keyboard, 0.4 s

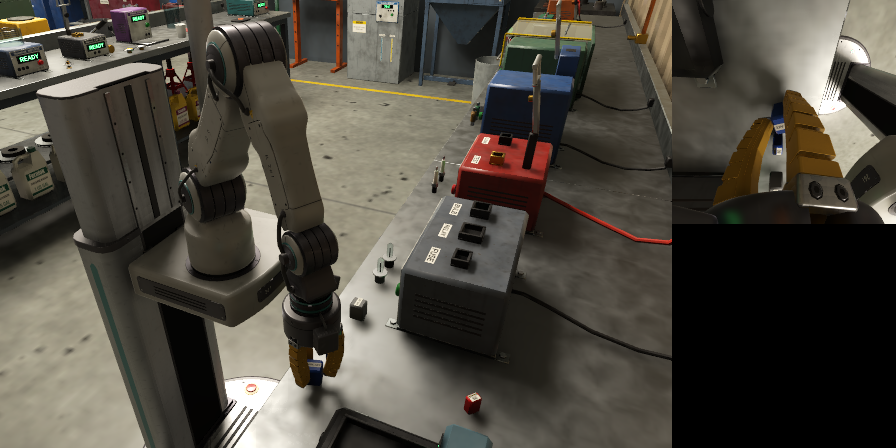R -38 619 547, 0 100 0, -99 0 10, 30. Camera 643, 0 52 85, 100 0 0

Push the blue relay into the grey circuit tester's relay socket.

> d11 r68 w8 q5 x14
